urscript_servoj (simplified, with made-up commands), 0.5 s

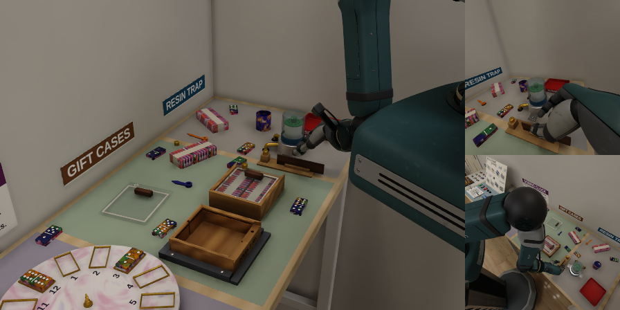R joints 14 69 130 -75 61, 502 -74 61, 62 38 -69, 53 -85 0, 7, tips 15 31 124, 16 62 125, 6 44 74. Torso joints 820. Base. Camera -210 597 599, 72 -49 -50, -57 -82 0
servoj([0.2491, 1.1982, 2.2620, -1.3095, 1.0562])
rq_move(236)
set_thumb([0.015, 0.031, 0.124])
set_index([0.016, 0.062, 0.125])
set_middle([0.006, 0.044, 0.074])
set_torso([0.820])
set_base([0.000, 0.000, 0.0000])

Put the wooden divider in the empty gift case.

servoj([0.2542, 1.3048, 2.1728, -1.3272, 1.0581])
rq_move(235)
set_index([0.015, 0.063, 0.125])
set_base([0.000, 0.000, -0.0006])
